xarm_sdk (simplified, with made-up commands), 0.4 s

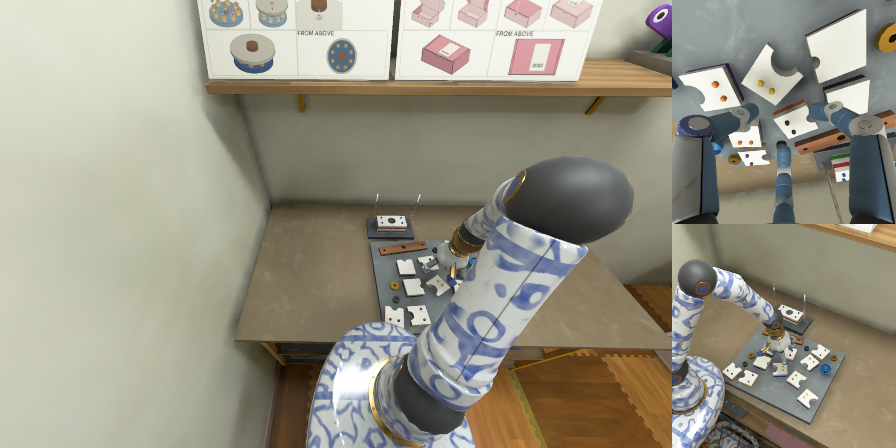R 414 -196 105, 16 -3 -99, 74 67 10, 62, tips 0 -39 146, 34 19 147, -33 19 146. Base. Camera 18 152 776, 66 1 -75, 1 -100 0
arm.set_servo_cartesian([414.2, -196.1, 104.7, 174.1, 7.6, 131.4])
arm.set_gripper_position(369)
arm.move_thumb(0.0, -38.9, 146.3)
arm.move_index(33.9, 19.4, 146.5)
arm.move_middle(-33.3, 19.4, 146.1)
base.move(0.0, 0.0, 0.0)

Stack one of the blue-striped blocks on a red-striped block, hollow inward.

arm.set_servo_cartesian([379.5, -213.2, 78.8, 175.2, 9.1, 132.3])
arm.move_thumb(0.0, -39.2, 146.3)
arm.move_index(33.9, 19.6, 145.8)
arm.move_middle(-33.5, 19.6, 146.2)
base.move(0.0, -0.1, 0.0)
